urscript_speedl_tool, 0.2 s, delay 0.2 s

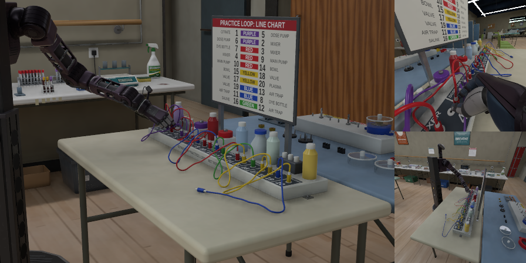R -100 446 2060, 57 71 41, 60 -1 -80, 2, tips 13 29 105, 14 49 106, 6 38 53, -8 36 47, -18 35 43. Base. Camera 526, 0 22 97, 100 0 0

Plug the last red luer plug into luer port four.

speedl(in_tool([0.008, -0.010, 0.039, 0.05, -0.17, 0.04]), a=5)
rq_move(255)
set_thumb([0.000, 0.000, 0.000])
set_index([0.000, 0.000, 0.000])
set_middle([0.000, 0.000, 0.000])
set_ring([0.000, 0.000, 0.000])
set_little([0.000, 0.000, 0.000])
set_base([0.000, 0.000, 0.00])
